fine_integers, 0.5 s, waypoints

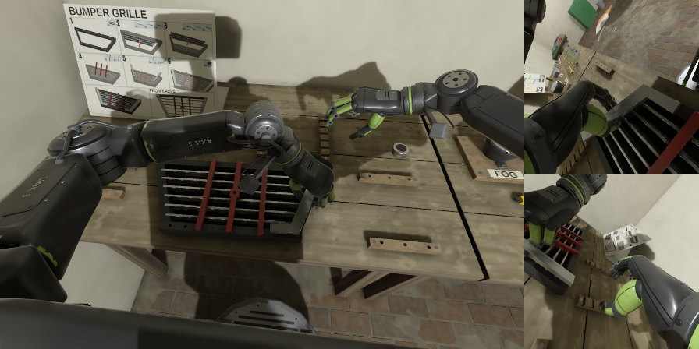R 552 -145 113, 8 41 -91, 17 89 42, 56, tips 15 11 124, 23 82 125, 6 82 125, -10 40 66, -22 39 60. L 378 -69 57, 14 -6 -99, 34 94 -1, 19, tips 15 -29 124, 23 -63 125, 6 -63 125, -10 -43 56, -22 -42 51. Base. Head 6 55. Camera 96 6 544, 57 6 -82, 11 -99 0
55219,-14464,11328,2839,30103,6627,5599,1483,1125,12422,2347,8219,12510,621,8230,12518,-1025,4007,6574,-2156,3876,5985,37756,-6873,5681,5188,29518,-508,1893,1493,-2947,12416,2317,-6345,12529,635,-6336,12489,-1034,-4275,5550,-2213,-4191,5055,0,0,0,1057,9612

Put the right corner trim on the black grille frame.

55226,-14458,11328,2839,30103,6633,5603,1489,1126,12423,2345,8238,12511,618,8236,12513,-1031,4004,6562,-2108,3922,5959,37613,-6966,4655,5172,29547,-583,402,1624,-4942,11803,2192,-5367,12242,584,-5341,12090,-1068,-4223,5603,-2174,-4189,5057,0,-7,2,1062,9611
